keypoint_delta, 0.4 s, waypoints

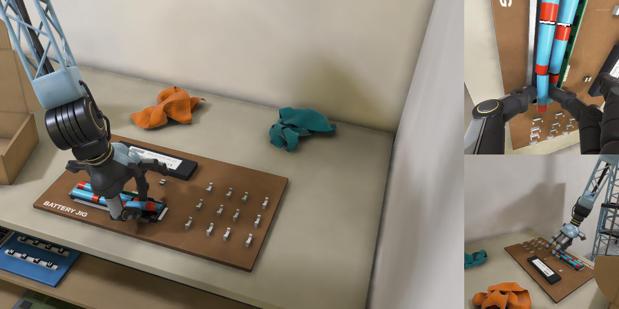R -175 789 845, 31 92 24, 25 -32 91, 17, tips 0 -19 175, 30 96 176, 0 21 178, -30 95 176. Camera 839, 3 61 80, 100 -4 0

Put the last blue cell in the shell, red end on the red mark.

R499491501492510471508490529t500478500i500519489m500513500r500521488
